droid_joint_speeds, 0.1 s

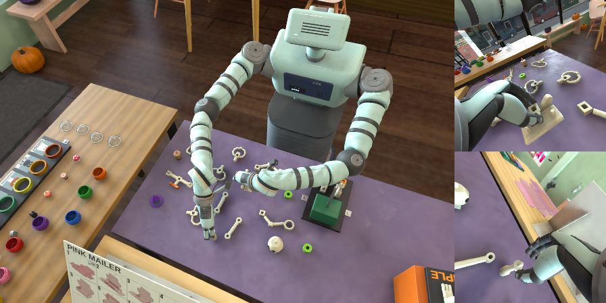R joints 95 36 -57 48 91 -69 27, 767 -131 96, 0 0 -100, 92 39 0, 34, tips 13 16 105, 18 62 105, 3 62 105. L joints 89 21 -54 63 127 -86 1, 536 -102 65, -37 -5 -93, -12 99 0, 21, tips 13 -23 106, 18 -57 107, 3 -57 108. Torso joints 127. Base. Camera 1064 135 1098, -49 -28 -82, -41 91 -7

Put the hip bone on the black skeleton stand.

[0.01, 0.01, 0.00, 0.02, 0.00, -0.01, 0.01, 0.58, 0.000, 0.000, 0.000, 0.000, 0.000, 0.000, 0.000, 0.000, 0.000, 0.27, 0.62, -0.17, 0.82, -0.09, 0.43, 0.82, 0.93, 0.000, 0.000, 0.000, 0.000, 0.000, 0.000, 0.000, 0.000, 0.000, -0.003, 0.000, 0.000, 0.00]
